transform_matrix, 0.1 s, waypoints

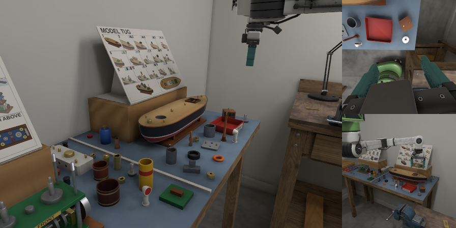R 727 -344 286, 0 0 -100, -1 -100 0, 94. Base. Camera 737 707 376, 29 -90 -32, -95 -32 3
matrix: 1.000 -0.014 0.001 0.727 -0.014 -1.000 -0.001 -0.344 0.001 0.001 -1.000 0.286; gripper: 0.094
base: 0.000 0.000 0.000

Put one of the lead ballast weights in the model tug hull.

matrix: 0.982 -0.191 0.000 0.745 -0.191 -0.982 -0.002 -0.282 0.001 0.002 -1.000 0.259; gripper: 0.040
